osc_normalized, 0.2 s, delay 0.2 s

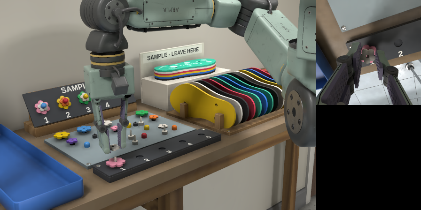R 556 194 58, 0 0 -100, -28 -96 0, 22. Base. Camera -98 581 357, 76 -58 -29, -61 -79 -3

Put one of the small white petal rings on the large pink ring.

[-0.020, -0.001, -0.041, 0.000, -0.001, -0.179, 0.73, 0.000, 0.000, 0.000]
